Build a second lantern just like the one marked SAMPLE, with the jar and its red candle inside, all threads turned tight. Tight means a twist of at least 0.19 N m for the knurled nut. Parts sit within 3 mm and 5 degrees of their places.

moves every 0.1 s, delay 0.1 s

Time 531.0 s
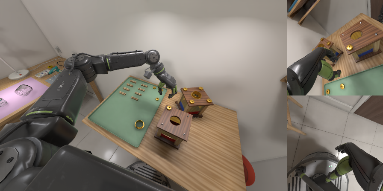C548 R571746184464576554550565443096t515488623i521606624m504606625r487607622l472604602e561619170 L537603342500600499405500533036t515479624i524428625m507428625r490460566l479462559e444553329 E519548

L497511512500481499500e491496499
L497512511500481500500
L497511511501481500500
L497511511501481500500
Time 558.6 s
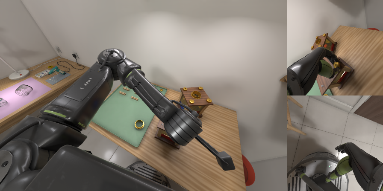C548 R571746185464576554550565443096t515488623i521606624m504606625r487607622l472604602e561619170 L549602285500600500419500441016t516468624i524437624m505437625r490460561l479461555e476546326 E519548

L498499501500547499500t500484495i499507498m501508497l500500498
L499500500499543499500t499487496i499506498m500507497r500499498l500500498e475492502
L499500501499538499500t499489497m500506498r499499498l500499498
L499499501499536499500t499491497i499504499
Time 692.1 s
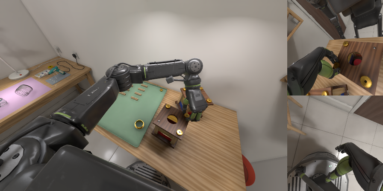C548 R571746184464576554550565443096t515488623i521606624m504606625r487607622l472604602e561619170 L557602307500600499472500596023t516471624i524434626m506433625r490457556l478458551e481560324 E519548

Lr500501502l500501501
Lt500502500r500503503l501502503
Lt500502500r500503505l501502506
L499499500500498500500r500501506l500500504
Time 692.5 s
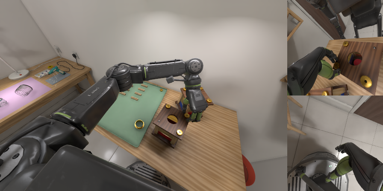C548 R571746184464576554550565443096t515488623i521606624m504606625r487607622l472604602e561619170 L557602307500600500473500596029t515474624i524430625m506431625r490459558l478460553e481560324 E519548

L499500500500489500500l500500502
L499500500500477500500t500501500r500501503l500500502e478498507
L498500500501467500500r500500502
L498499500501461500500r500500502
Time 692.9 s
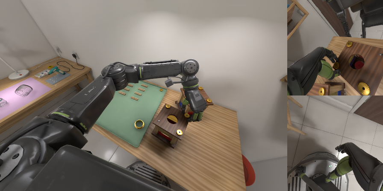C548 R571746184464576554550565443096t515488623i521606624m504606625r487607622l472604602e561619170 L557603307499600500451500587031t515476624i524430625m506431625r490460564l478460557e476560326 E519548

L499499500500469499500l500500502
L499499499499481499500r500500501
L500499499499491500500r500500501
Ll501501501
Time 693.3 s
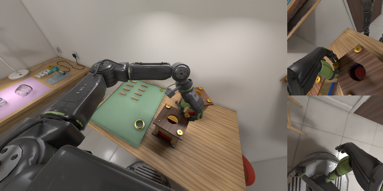C548 R571746184464576554550565443096t515488623i521606624m504606625r487607622l472604602e561619170 L557603307500600500421500561031t515476624i524430625m506431625r490460566l478460559e466558328 E519548

hold
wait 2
L498499501
Lt500495500i500505500m500505500
Lt500490500m500509500
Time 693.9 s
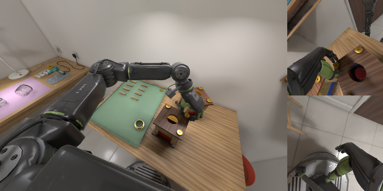C548 R571746184464576554550565443096t515488623i521606624m504606625r487607622l472604602e561619170 L557602307500600500420500561031t515476624i524430625m506431625r490460566l479461560e466558328 E519548

Lt500496500i500505500m500504500
Lt500496500i500506500m500499500
Lt500501500i500503500m500501500
Lt502484495i499507498m500510497r500500499l500499498
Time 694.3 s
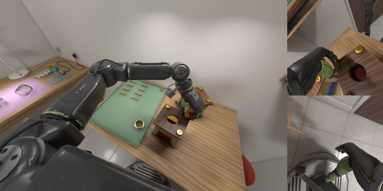C548 R571746184464576554550565443096t515488623i521606624m504606625r487607622l472604602e561619170 L557602307500600500420500561021t515471624i524435626m506434625r490460566l479461560e465558329 E519548

Lt503471488i498513494m499517493r500500497l500500497
Lt503474490i498512495m499514494l501500497
L498500500500501500500t503472488i497514495m500515493r500500497l501500497
L499499500500506500500t503472488r500500497e503498500
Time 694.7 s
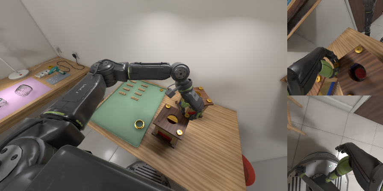C548 R571746184464576554550565443096t515488623i521606624m504606625r487607622l472604602e561619170 L557603307500600500420500561016t515468624i524437625m505436625r490460564l479461557e465558328 E519548

L499499500500511500500l500500498
L498499500500514500500r500500497l500500498
L498499500500514500500l500500498
L498499500500514500500t501469486i498517493m499517492r500499497l500499498
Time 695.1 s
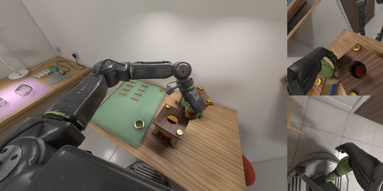C548 R571745184464576554550565443096t515488623i521606624m504606625r487607622l472604602e561619169 L557602307500600500429500571016t517467624i523436625m506436625r490460561l479461555e468558328 E519548

L498499500500515500500t501467484i498518493m499518492l500499498
L498499499500515500500t500466484i498519493r500499498
L498499500500514500500t500467484i497518493r500499498l500499499
L498499499500514500500l500499499
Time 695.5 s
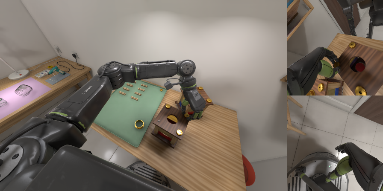C548 R571746184464576554550565443096t515488623i521606624m504606625r487607622l472604602e561619169 L557602308500600500446500584016t518467624i525437625m506437625r490459558l479460552e473560327 E519548

L498499500500515500500t499469486i496516494m500517492r499499499
L498499500500515500500t498470486r499499499l500499499e514496496
L498499500500513500500r499498499
L499499500501508500500t497471487i498515495m499516493
